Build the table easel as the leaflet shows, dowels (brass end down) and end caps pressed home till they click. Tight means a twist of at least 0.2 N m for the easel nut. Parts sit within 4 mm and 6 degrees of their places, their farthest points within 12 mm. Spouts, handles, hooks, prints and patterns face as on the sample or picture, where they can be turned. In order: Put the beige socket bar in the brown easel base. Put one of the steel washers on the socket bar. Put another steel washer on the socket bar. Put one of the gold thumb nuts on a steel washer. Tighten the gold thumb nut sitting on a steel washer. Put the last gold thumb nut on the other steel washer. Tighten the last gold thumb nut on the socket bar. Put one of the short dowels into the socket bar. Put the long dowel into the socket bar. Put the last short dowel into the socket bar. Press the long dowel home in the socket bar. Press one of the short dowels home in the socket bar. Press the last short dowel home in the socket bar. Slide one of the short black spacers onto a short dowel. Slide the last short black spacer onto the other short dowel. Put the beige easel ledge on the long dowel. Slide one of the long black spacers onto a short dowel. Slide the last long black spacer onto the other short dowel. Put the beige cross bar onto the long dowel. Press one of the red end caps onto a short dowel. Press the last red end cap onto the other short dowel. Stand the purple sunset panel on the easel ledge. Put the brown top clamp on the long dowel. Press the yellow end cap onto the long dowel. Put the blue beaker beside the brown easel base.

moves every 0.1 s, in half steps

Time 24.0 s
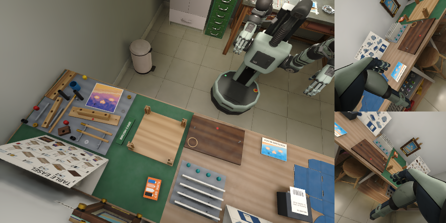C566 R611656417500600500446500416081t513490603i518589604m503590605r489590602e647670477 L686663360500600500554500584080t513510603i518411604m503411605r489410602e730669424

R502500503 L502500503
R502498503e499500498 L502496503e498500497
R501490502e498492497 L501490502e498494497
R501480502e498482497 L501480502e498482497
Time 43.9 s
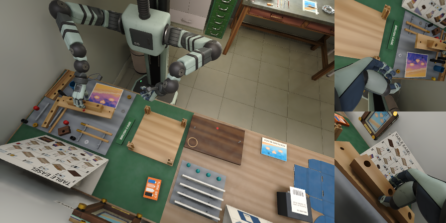C566 R398696350495597475480474405026t513519604i517558605m503558605r490557603e378631444 L476680361424529559498409542019t512477605i518445605m503445605r490444602e562640393

R501444502
R499462503
R499480503
hold
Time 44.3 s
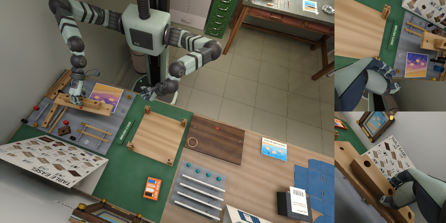C566 R399689350495597475480474405026t513519604i517558605m503558605r490557603e379627446 L476680361424529559498409542019t512477605i518445605m503445605r490444602e562640393

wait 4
R498498505
hold
R499498503
hold
hold
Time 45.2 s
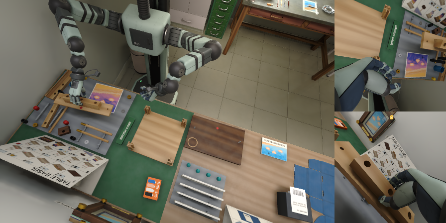C566 R398690350495597475480474405026t513519604i517558605m503558605r490557603e379627446 L476680361424529559498409542019t512477605i518445605m503445605r490444602e562640393

Rt499527490i501484495r500495498 B501501502
B504505509
B509511520
B513517531
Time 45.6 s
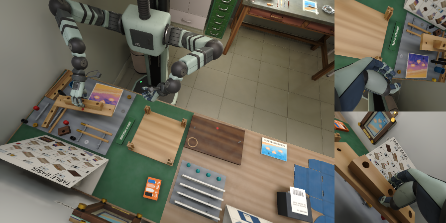C566 R402690346496597475482474405026t512518604i518557605m503558605r490558602e381628441 L480679359423529557496409542019t512477605i518445605m503445605r490444602e566640393

B517523541
B521528551
B524533559
R503494503498500501500 B526537565
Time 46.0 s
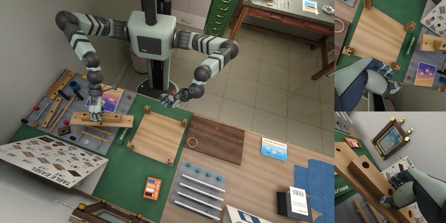C566 R427690327499597475494475403026t512518604i519557605m503558605r490558602e397628416 L503680350417529547492409541019t512477605i518445605m503445605r490444602e586640395

B528541571
Rt502528490r500495498 B530544577
B531546581
B532547582
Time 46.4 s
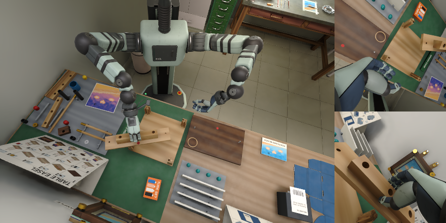C566 R482690300505597474517474405026t512518604i519557605m503558605r489558602e428627382 L550680340408529525482409538019t512477605i518445605m503445605r490444602e617640403

B532546581
B531546580
Rr500496499 B530545578
B529542574
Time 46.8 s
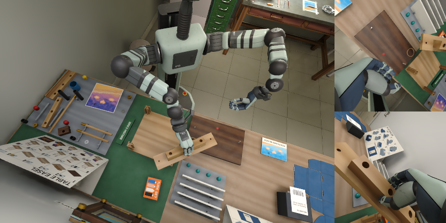C566 R541690287511597476539474412026t512518604i519557605m503558605r489558602e468627354 L597680342404529503474409533019t512477605i518445605m503445605r490444602e648640420

B527538568
B524535561
B522531554
B519525545
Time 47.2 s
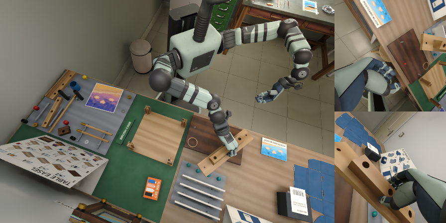C566 R588690288515597479555474421026t512518604i519557605m503558605r489558602e504627340 L633680352405529485468409527019t512477605i518445605m504445605r490444602e668640437

B515519536
B510514526
B506508515
hold
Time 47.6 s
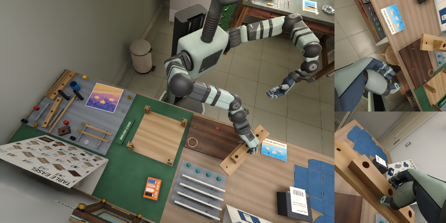C566 R608690290516597480561474425026t512518604i519557605m503558605r489558602e520627335 L648680358407529477466409524019t512477605i518445605m503445605r490444602e676640446

hold
hold
Rt503528490i498485495m501492497
hold
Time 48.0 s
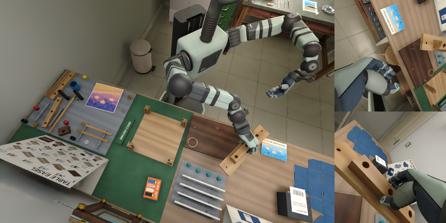C566 R607690290517597480561474425026t512518604i518557605m503558605r489558602e520627335 L647680358407529477466409524019t512477605i518445605m503445605r490444602e676640445

hold
hold
hold
R497498501500494500500
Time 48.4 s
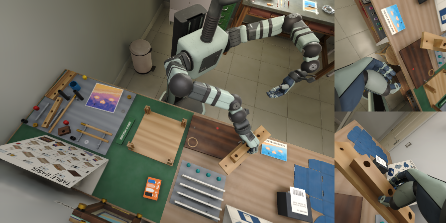C566 R608690290517597480561474425026t513519604i517557605m504557605r489557602e520627335 L648680358407529477466409524019t512477605i518445605m504445605r490444602e676640445

R497500501500486500500
R497502501498476499500
R496502500498468499500
R496504500500464500500
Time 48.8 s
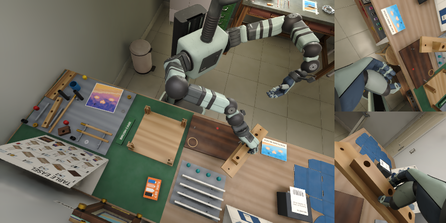C566 R608691290520596482572474436026t514519604i517557605m504557605r489557602e515630334 L648680358407529477466409524019t512477605i518445605m504445605r490444602e676640445

R496504500500462500500
R497504501499462497500
R497504501499462497500
R496502500500462500500t500528490
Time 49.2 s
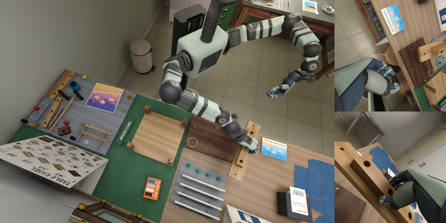C566 R608692290524596488587473459026t514519604i517557605m504557605r489557602e510635331 L648680358407529477466409524019t512477605i518445605m504445605r490444602e676640445

R496502500500460500500
R494502504498460499500
R493500506498462499500
R492498509500462500500
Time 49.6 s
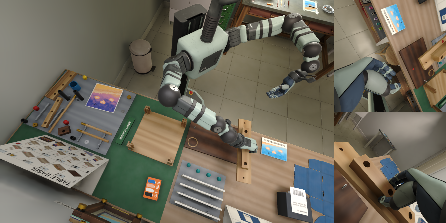C566 R607693290527596495595473485026t513519604i517557605m504557605r489557602e510638330 L648680358407529477466409524019t512477605i518445605m504445605r490444602e676640445

R488498512500462500500
R488498512500462500500
R488498512500462500500
R487496514498462499500
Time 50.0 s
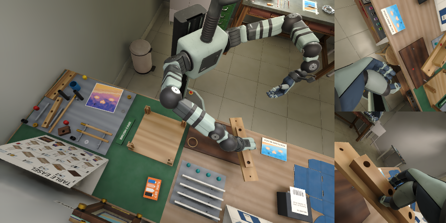C566 R605693293527596502596473513026t513519604i517557605m504557605r489557602e511640328 L648680358407529477466409524019t512477605i518445605m503445605r490444602e676640446

R484496517498462499500
R483496519500462500500
R481496520500462500500
R480498522500462500500
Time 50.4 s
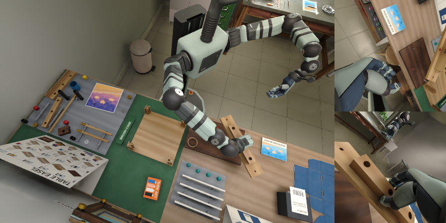C566 R601693296525596509588473539026t513519604i517557605m504558605r489557602e514641327 L648680358407529477466409524019t512477605i518445605m503445605r490444602e676640446

R482500523500462500500
R479506524500462500500
R476516525500464500500
R474528530500464500500
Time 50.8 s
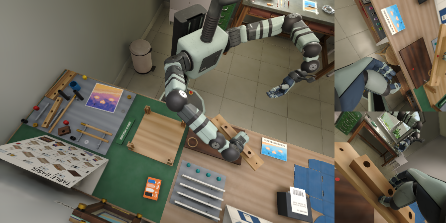C566 R597695301522596516574473562026t513519604i517557605m504558605r489557602e518643327 L648680358407529477466409524019t512477605i518445605m503445605r490444602e676640446

R471536531498462499500
R471540533498462499500
R471542533500464500500
R471542531500464500500
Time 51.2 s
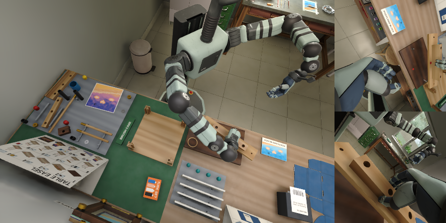C566 R591704307517596520555474579026t513519604i517557605m504558605r489557602e520645326 L648680358407529477466409524019t512477605i518445605m504445605r490444602e676640446

R471542531500464500500
R473540532500464500500
R474536530500466500500
R479528524500474500500
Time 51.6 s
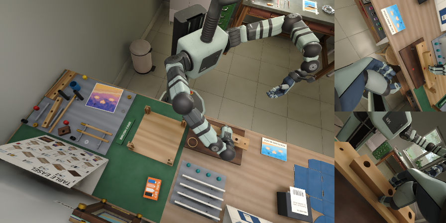C566 R585713313511596524532474591026t513519604i517557605m504558605r489557602e525647325 L648680358407529477466409524019t512477605i518445605m504445605r490444602e676640446

R485518515500482500500
R492508508
hold
R498496504
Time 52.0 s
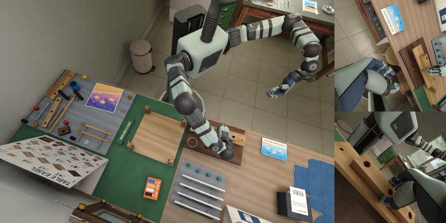C566 R584716315509596525525473593026t513519604i517557605m504558605r489557602e527647325 L648680358407529477466409524019t512477605i518445605m503445605r490444602e676640446

hold
hold
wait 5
R501500503
R503504503499500502500
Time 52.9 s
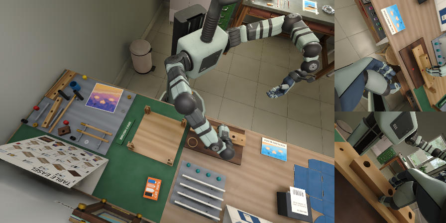C566 R584716316509596525525473593026t513519604i517557605m504558605r489557602e527647325 L648680358407529477466409524019t512477605i518445605m503445605r490444602e676640446

R505508504499502502500
R505510504501504503500
R504508506
R503504503
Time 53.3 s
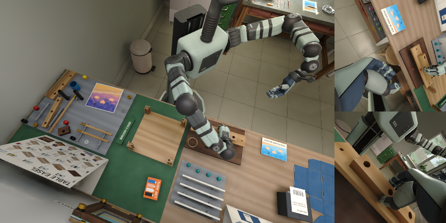C566 R585719316508596525527474593026t513519604i517557605m504558605r489557602e528648325 L648680358407529477466409524019t512477605i518445605m503445605r490444602e676640446

R501502503
Rt500528490i501484495r501496499
hold
hold
